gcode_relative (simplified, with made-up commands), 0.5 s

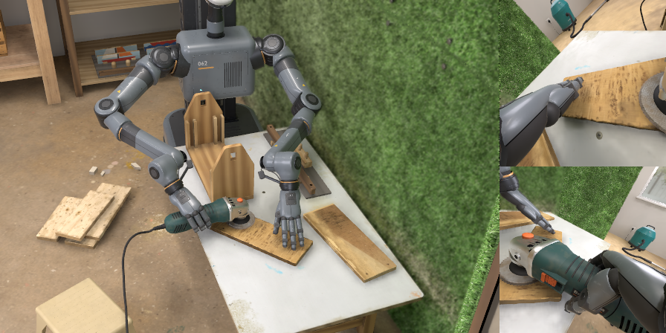R 689 -185 352, 2 32 -95, 95 28 12, 37, tips 24 13 126, 26 74 125, 6 60 124, -14 57 119. L 736 85 319, -13 1 -99, -99 12 13, 28, tips 58 -103 74, 33 -143 96, 6 -152 103, -22 -145 97. Base. Camera 2218 -427 1711, -78 20 -59, 24 97 1

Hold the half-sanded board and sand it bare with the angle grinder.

T1 G91 G1 X5.4 Y5.7 Z-0.2 A0.0 B0.0 C0.0 S22.2
T2 G91 G1 X0.0 Y0.0 Z0.0 A0.0 B0.0 C0.0 S13.4
T2 M100 (middle) 0.0 -0.3 -0.6
